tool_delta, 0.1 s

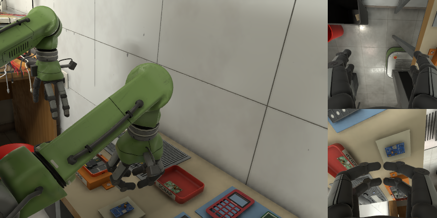R -28 408 512, -8 98 19, -91 1 -41, 4, tips 18 -10 131, 18 10 130, -18 9 130, -18 -9 130. L -322 379 818, 0 100 0, 68 0 -73, 126, tips 18 74 147, 18 -74 147, -18 -74 147, -18 74 147. Base. Camera 1205, 4 40 92, 99 -10 0

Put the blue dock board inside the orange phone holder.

R505525499493500475501t500500500i500500500m500500500r500500500 L500500500500500500500 B500500500
